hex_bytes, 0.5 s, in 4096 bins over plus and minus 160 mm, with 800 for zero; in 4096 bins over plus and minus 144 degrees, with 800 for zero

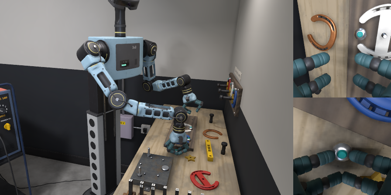R 172 609 956, 0 100 0, 99 0 13, 17, tips 19 -16 109, 19 17 109, -19 6 108, -19 -6 108. L 313 498 1249, 34 92 -21, -89 39 24, 32, tips 19 24 109, 19 -24 109, -19 -25 109, -19 24 109. Base. Camera 609, 1 30 95, 100 -3 0

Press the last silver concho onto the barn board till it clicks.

8048026477DF7F2800FAB80081D7EB8007DB7E88007E17E580081F7E4800800800800800800B75800800800800800800800800800800800800800800800
